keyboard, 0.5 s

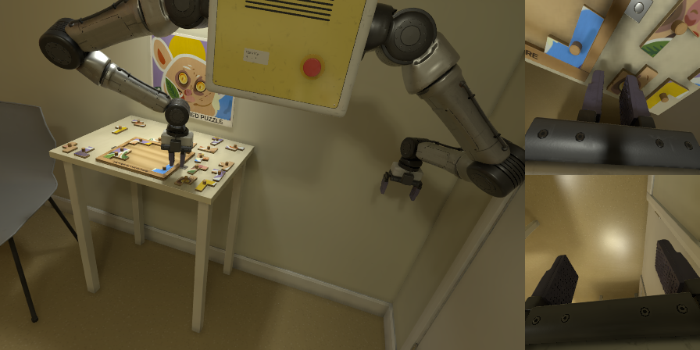R 565 534 947, 0 100 0, 98 0 -21, 94. L -216 518 943, 0 100 0, 100 0 7, 22. Base. Camera 1340, 7 49 87, 99 -14 0

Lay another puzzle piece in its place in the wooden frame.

L> d85 f10 s31 e18
